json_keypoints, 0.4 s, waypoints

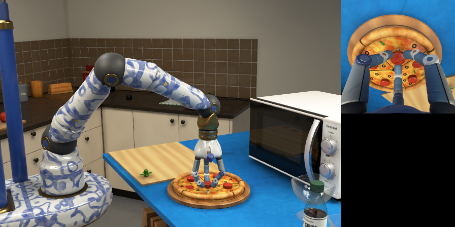R 479 -229 59, -1 0 -100, -57 82 1, 26, tips 0 -21 147, 18 10 146, -18 11 146. Base. Camera -159 -1321 579, 41 88 -22, 90 -43 -2
{"arm": {"points": [479.7, -229.3, 179.1, 491.7, -247.7, 58.9, 465.9, -210.0, 59.2], "thumb": [0.0, -20.9, 146.6], "index": [17.5, 10.3, 146.2], "middle": [-18.4, 10.8, 145.8]}, "base": [0.0, 0.0, 0.000]}

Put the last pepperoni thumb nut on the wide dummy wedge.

{"arm": {"points": [477.3, -234.2, 174.2, 485.1, -246.5, 54.1, 467.8, -221.2, 54.3], "thumb": [0.0, -9.7, 141.8], "index": [4.7, 3.3, 140.2], "middle": [-5.8, 3.4, 139.1]}}
